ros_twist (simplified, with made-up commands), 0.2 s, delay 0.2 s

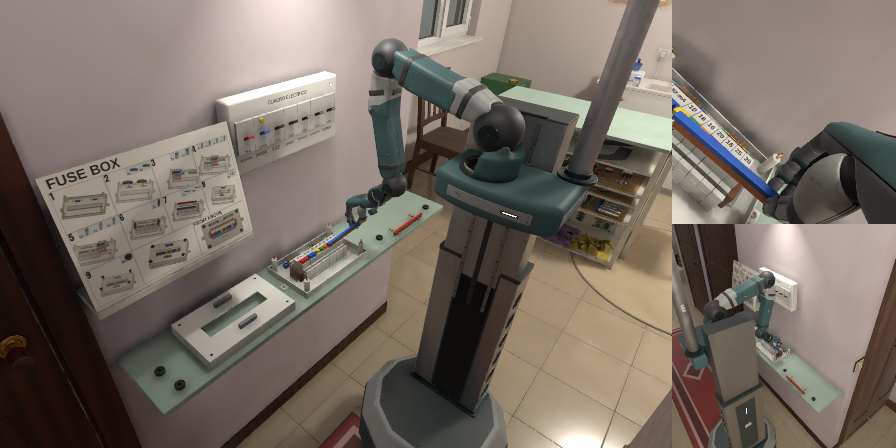R 60 -398 129, -1 -9 -100, 1 -100 9, 4, tips 15 38 125, 21 57 126, 4 57 125. Base. Camera 1017 342 936, -63 -54 -56, -66 75 3

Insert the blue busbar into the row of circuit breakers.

twist: {linear: {x: 0.000, y: 0.000, z: 0.000}, angular: {x: 0.00, y: 0.00, z: 0.00}}
gripper: {position: 0.000}
thumb: {thumb_x: 0.000, thumb_y: 0.000, thumb_z: 0.000}
index: {index_x: 0.000, index_y: 0.000, index_z: 0.000}
middle: {middle_x: 0.000, middle_y: 0.000, middle_z: 0.000}
cmd_vel: {linear: {x: 0.019, y: 0.000}, angular: {z: 0.00}}
